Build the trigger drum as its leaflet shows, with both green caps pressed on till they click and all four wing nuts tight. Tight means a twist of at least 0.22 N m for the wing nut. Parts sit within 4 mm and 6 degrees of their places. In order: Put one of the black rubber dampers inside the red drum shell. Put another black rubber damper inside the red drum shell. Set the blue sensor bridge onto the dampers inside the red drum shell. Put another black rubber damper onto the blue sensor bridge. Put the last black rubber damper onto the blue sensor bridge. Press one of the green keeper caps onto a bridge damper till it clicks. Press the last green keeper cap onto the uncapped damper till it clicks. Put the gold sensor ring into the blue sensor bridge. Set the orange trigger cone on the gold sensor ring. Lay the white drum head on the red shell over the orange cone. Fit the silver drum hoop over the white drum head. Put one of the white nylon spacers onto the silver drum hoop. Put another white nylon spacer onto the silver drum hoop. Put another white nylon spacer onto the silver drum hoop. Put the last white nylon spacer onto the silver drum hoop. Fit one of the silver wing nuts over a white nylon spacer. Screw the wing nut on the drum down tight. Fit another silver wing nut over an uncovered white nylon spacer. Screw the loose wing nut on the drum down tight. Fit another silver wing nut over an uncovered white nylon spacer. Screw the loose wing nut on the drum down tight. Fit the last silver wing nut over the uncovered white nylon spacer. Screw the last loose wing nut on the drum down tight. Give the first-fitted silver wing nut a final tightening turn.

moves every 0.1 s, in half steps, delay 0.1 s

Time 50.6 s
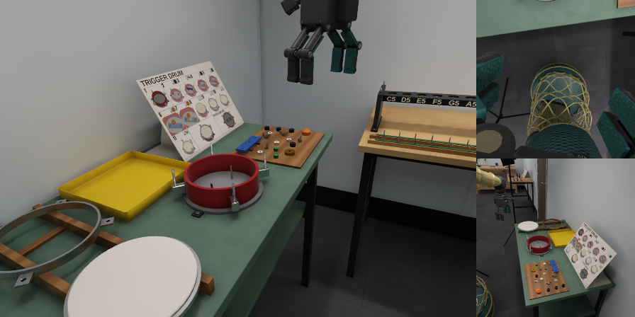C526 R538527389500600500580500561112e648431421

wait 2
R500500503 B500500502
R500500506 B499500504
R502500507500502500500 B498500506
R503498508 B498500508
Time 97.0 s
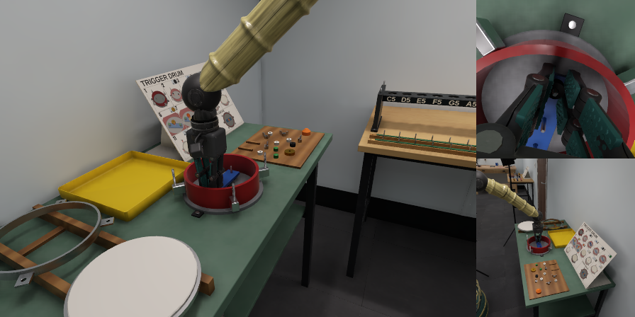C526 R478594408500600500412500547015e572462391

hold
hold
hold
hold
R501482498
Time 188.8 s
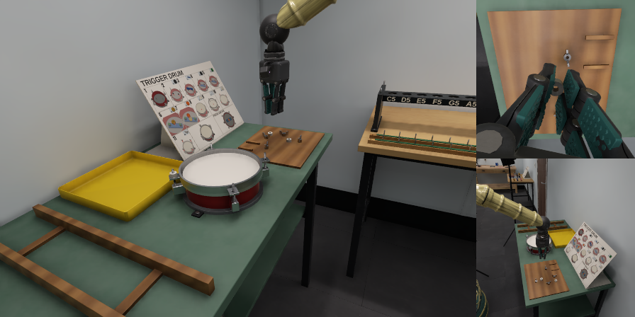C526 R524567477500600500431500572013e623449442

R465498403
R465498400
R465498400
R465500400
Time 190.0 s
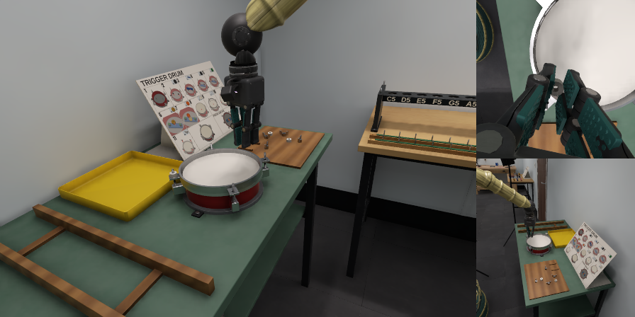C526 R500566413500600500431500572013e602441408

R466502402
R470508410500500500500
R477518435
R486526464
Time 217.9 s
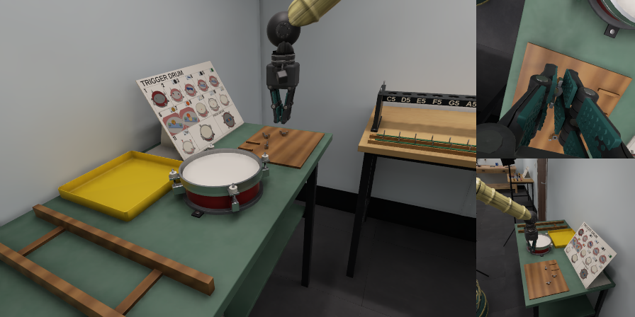C526 R527567453500600501410500544010e626441433

R449502410
R452506415
R463518436
R479524463
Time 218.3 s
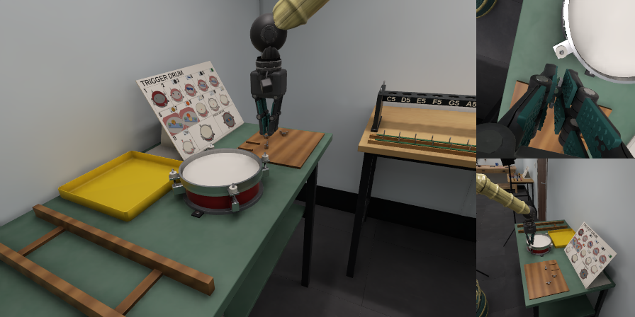C526 R516568433500600501410500544010e614441423

R492522485
R498514496
R501506498
hold
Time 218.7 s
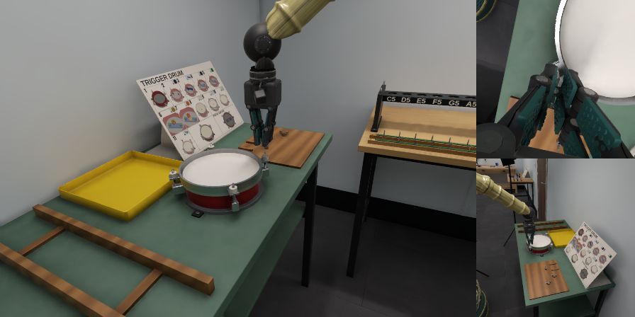C526 R513572428500600500410500544010e610442421

hold
hold
R502516501
R504530501
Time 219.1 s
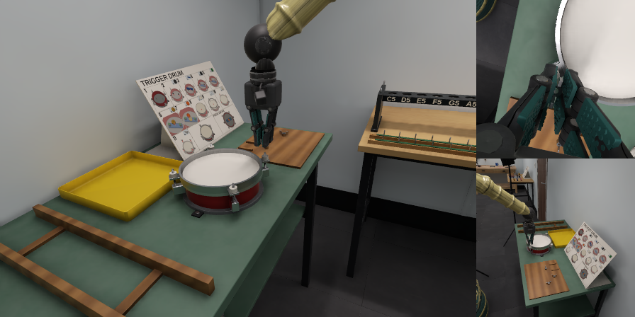C526 R513573428500600500410499544010e610442421

R504530501
R503518500
R501514498
R498516499
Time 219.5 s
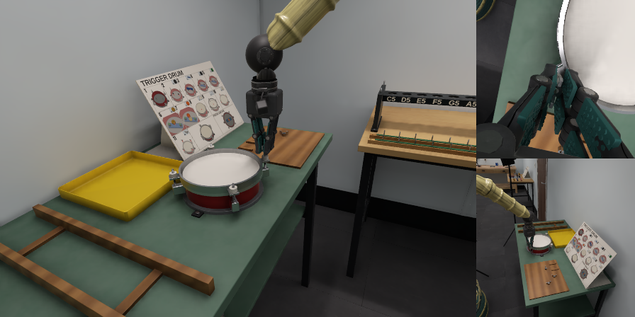C526 R514578428500600500410500544010e608444422

R498516499
R500510500500506500500
R500506500500546500500
R500506500500588500500
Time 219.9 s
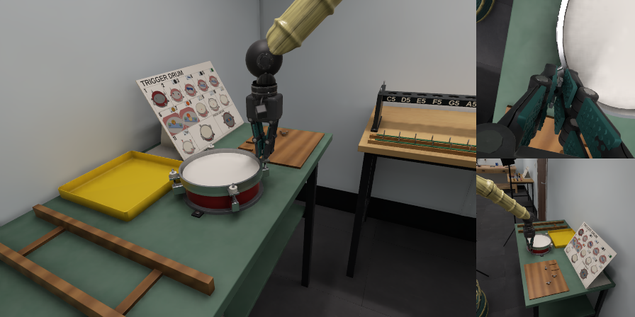C526 R514581428500600500413500549010e606445422

R500506500500606500500
R500506500500610500500
R500506500501612498500
R500506500500612497500
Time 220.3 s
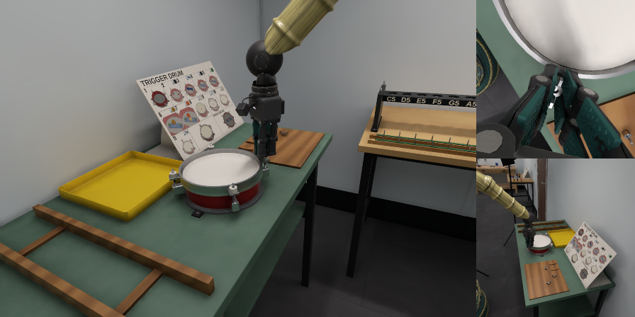C526 R514581428499600500473500596010e600441407

R500506500500610500500
R502506501500604500500
R499506502501566498500
R499506502501524498500
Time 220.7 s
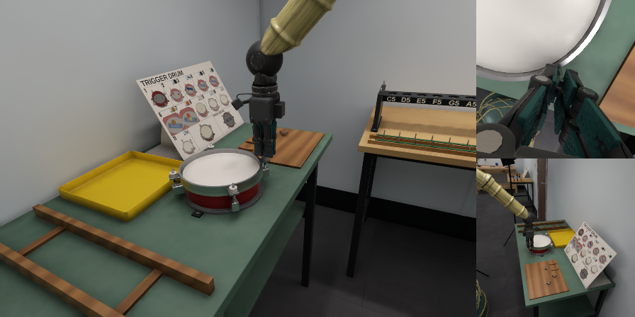C526 R514581428499600500547501588009e594441389

hold
hold
R499506502500500500513
hold
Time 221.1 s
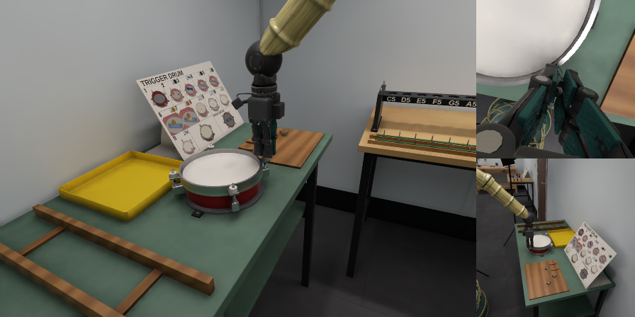C526 R514581428500600500551500586010e592441386

hold
R501498498
R501484498
R501464498
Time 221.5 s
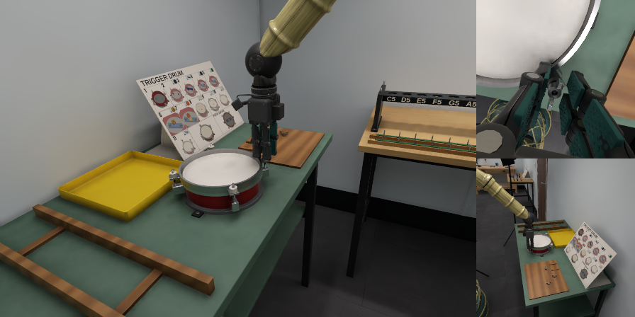C526 R514581428500600500551500586023e592441387

R507462514
R520480538
R524504542500496500478
R523518520500490500500
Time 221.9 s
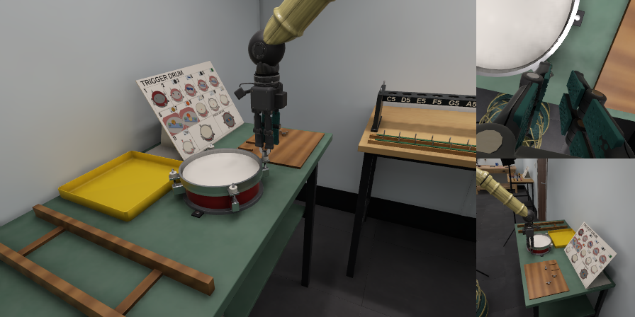C526 R516575434500600500551500586023e596438388

R526516488500484500500
R533506471501482498500
R529500464501482498500
R510502458500482500500
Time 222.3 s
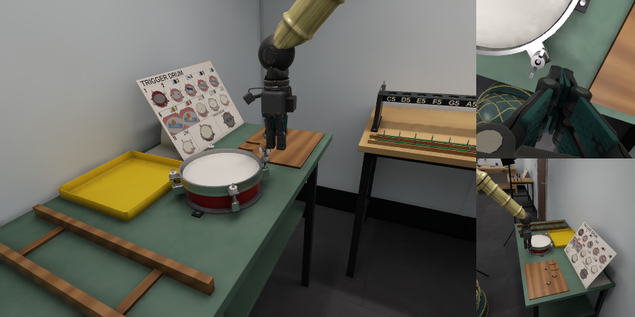C526 R522578431500600500540500591000e599437391

R493502454500484500500
R481500454500484500500
R468500470500482500500
R452500498500482500500
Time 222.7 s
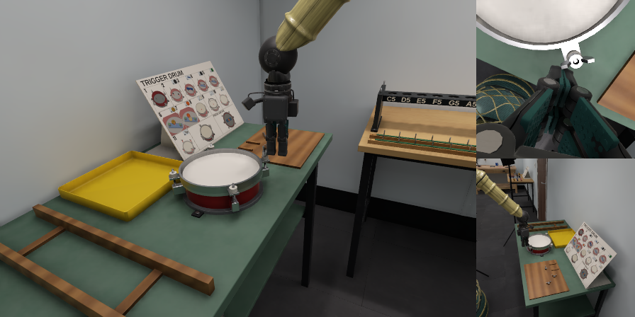C526 R520578422500600501528500596000e600436387

R436500513498482499500
R424500514499482502500
R437500517499482502500
R470500532500482500500
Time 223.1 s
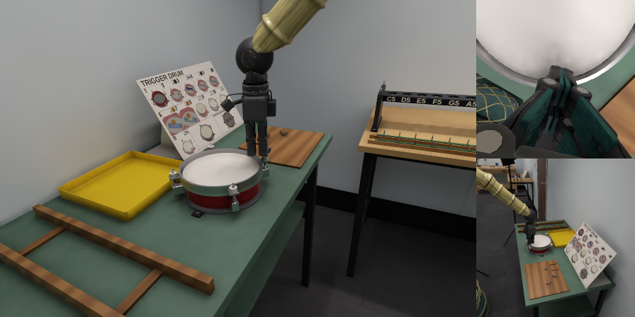C526 R506578424500600500515500599000e594441391

R493500544502484501500
R505500549500484503500
R522500538502482501500
R548500515500482500500
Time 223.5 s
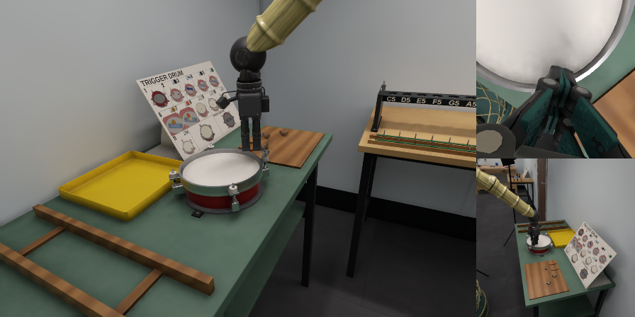C526 R505579433500600500502500600000e593444400

R567498503500482500500
R577498506500482500500
R565500498500482500500
R539500476500484500500
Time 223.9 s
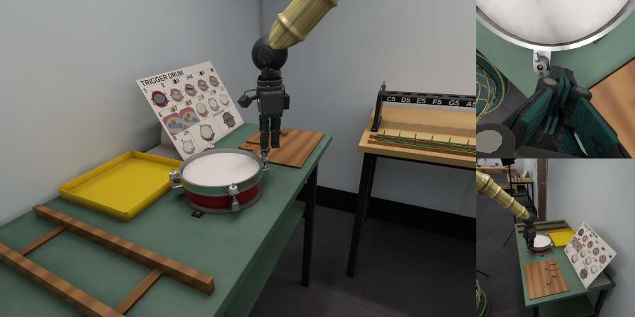C526 R519578435500600500489500599000e602439404

R518500458501484498500
R507498450501482498500
R487498457500482500500
R460500473498482499500
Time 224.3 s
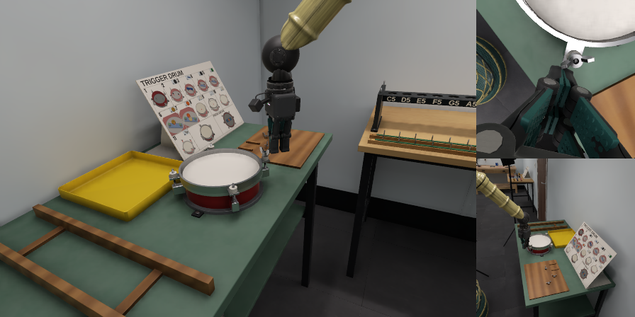C526 R523578426499600500476499597000e606436403

R439502479498482499500
R427502471500482500500
R438500483500482500500
R455498512500484500500
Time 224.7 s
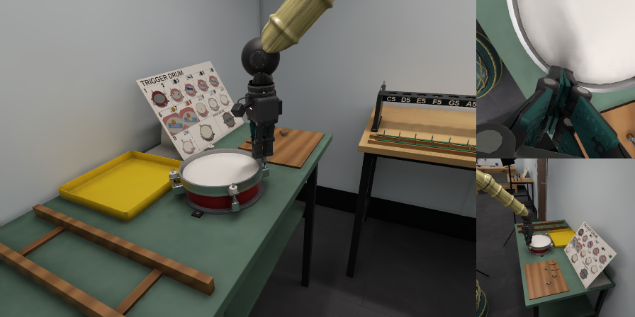C526 R510579421500600500463500593000e600440402

R471500536499484502500
R480500547500482503500
R502500544502482501500
R532500533500482500500
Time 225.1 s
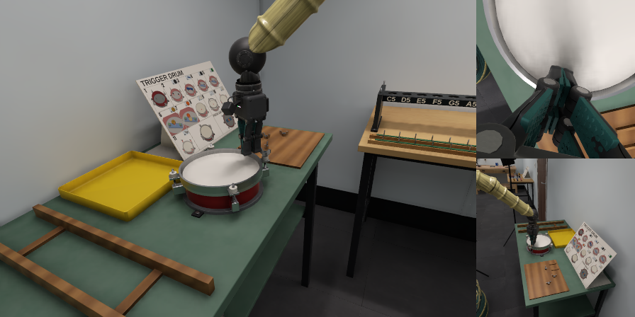C526 R504579428500600500451500587000e597445408

R553498536500482500500
R563498547500482500500
R558500534500484500500
R547500501500484500500
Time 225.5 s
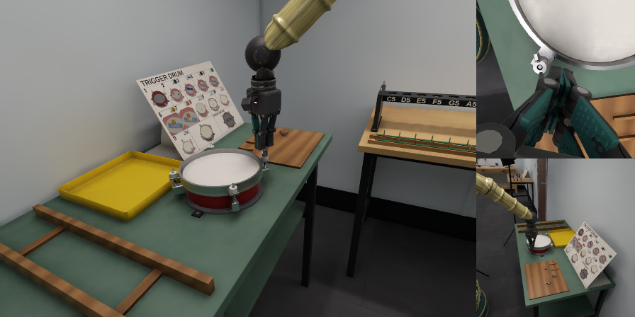C526 R515579437500600500440500580000e605443417

R536500471500482500500
R531498458501482498500
R511498457501482498500
R477500456500482500500
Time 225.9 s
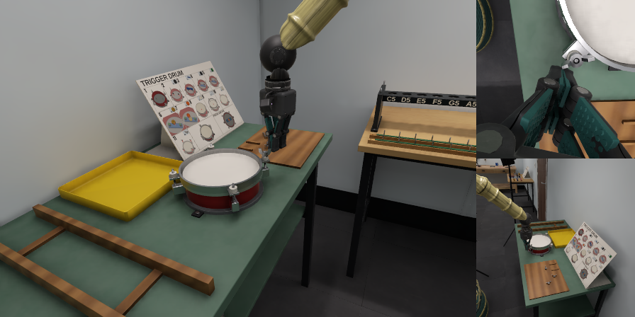C526 R523579431500600500430500571000e611440418

R457502449500482500500
R450502438500482500500
R454498452500482500500
R457498486500484500500
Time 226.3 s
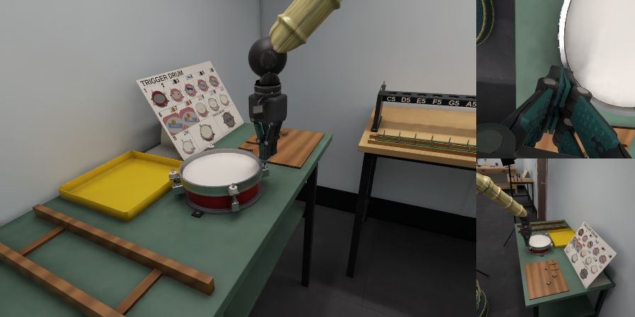C526 R514579420500600501421500561000e606441414

R459500517499484502500
R461502530499482502500
R478500537500482500500
R509500548500482500500
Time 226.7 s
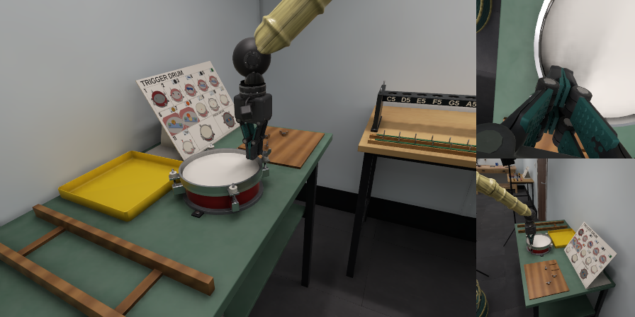C526 R506579423500600500414500550000e601446417

R517492547499486502500
R504480535
R490478518
hold
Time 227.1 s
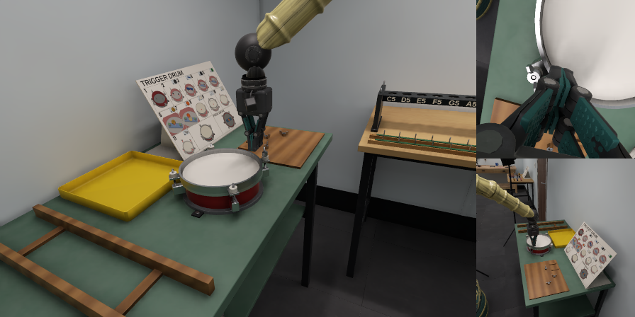C526 R507576432500600499410500544000e605448425

hold
hold
hold
R501488511
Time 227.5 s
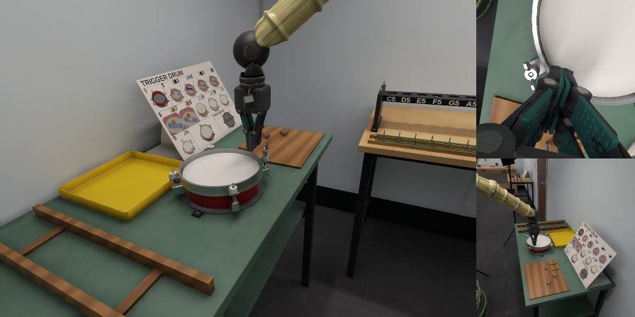C526 R507576432500600500410500544000e605448425

R506478529500498500524
R515480558
R520488584500498500500
R522494596500496500500
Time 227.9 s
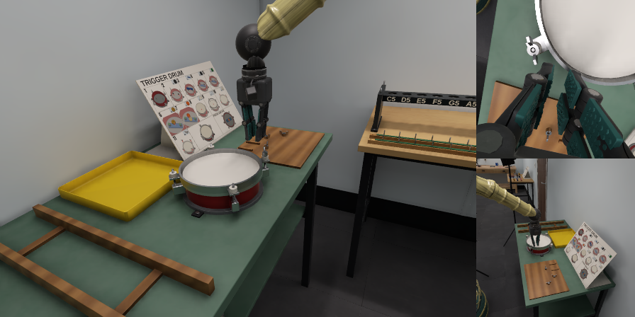C526 R509572441500600500410500543023e608448428

R524498600
R524500598501496498500
R524502598503496500500
R521514595502496501500
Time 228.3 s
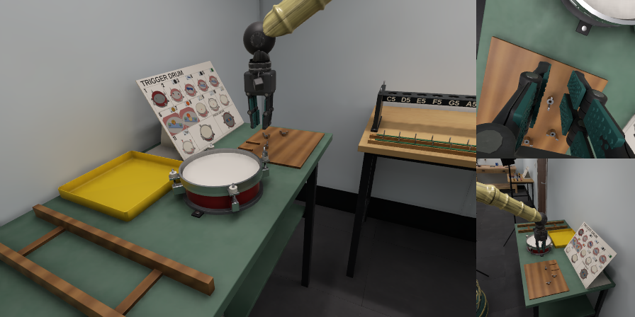C526 R514572463500600500408500540024e615452439

R520528589
R516550567
R509564542
R504560517
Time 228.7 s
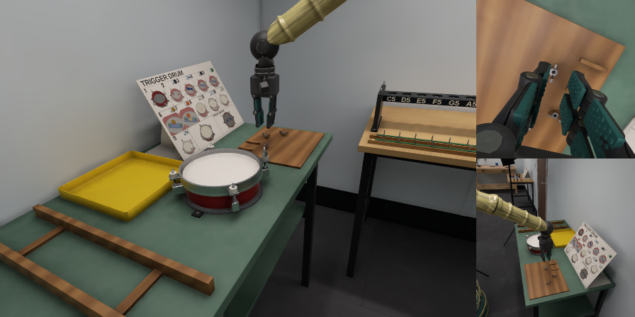C526 R518580480500600499408500539024e618459449

R500546503
R501530498
R500516497
R498506499
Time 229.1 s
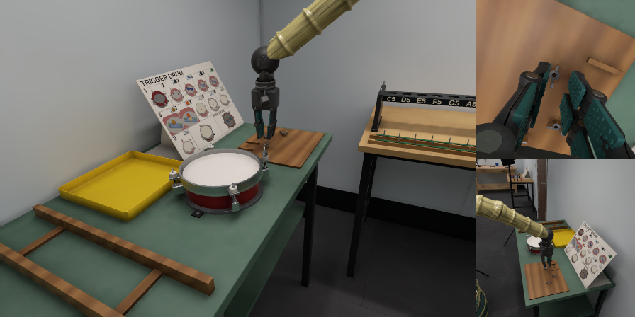C526 R519589481500600500408500539024e614464451

hold
hold
R501498498
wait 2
R501512498500498500500
R503526497
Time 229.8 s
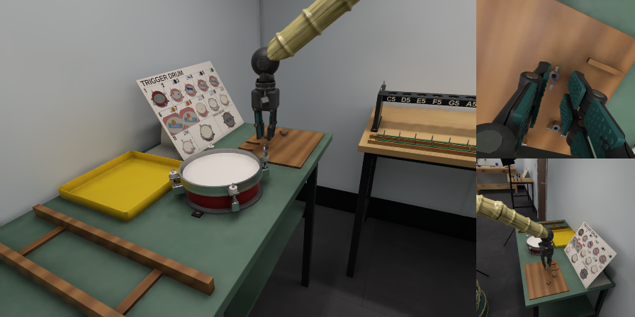C526 R518590481499600500408499539024e614464451

R503538497
R501540498
R501530498
R501518498
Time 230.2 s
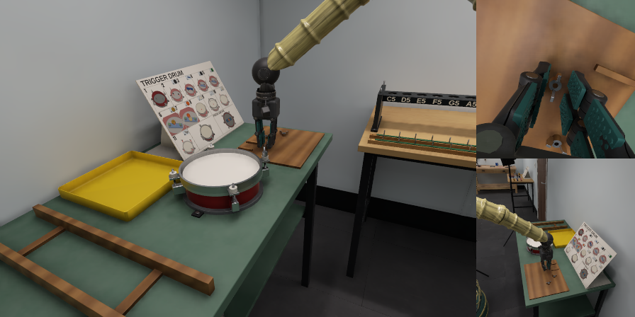C526 R519598481500600500407500538024e612467452

R501508498
hold
R498500499
R498500499500500500476
hold
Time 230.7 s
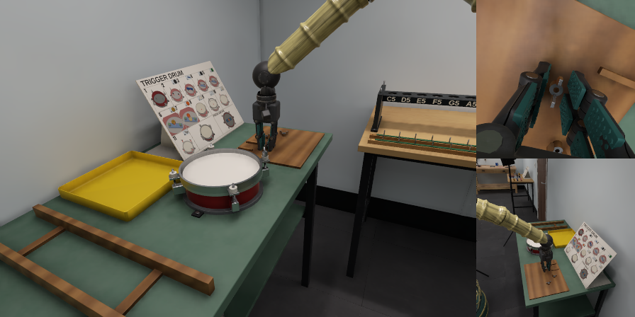C526 R519600481500600500407500538024e611468453

hold
R500498500
hold
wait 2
R501480498
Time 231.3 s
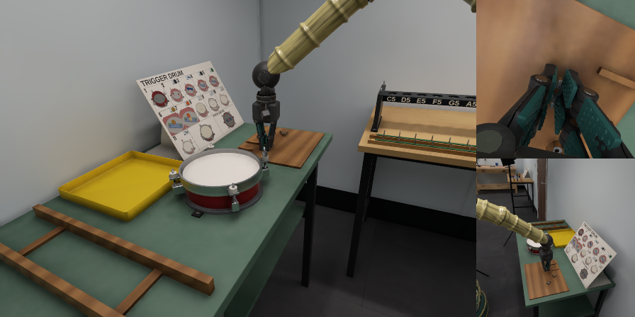C526 R519600481500600500407500538010e611468453

R501456498
R501428498
R500408497
R495396493
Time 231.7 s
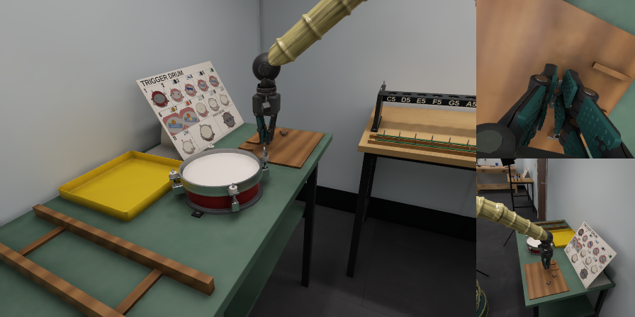C526 R519591481499600500407499538010e614464452

R489398485
R468418464
R446444443
R433472428
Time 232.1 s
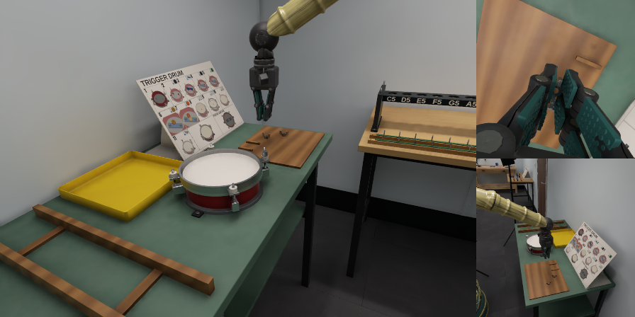C526 R516570477499600500407499538010e618456446

R428490421
R428498421
R429500420500500500500
R429500420
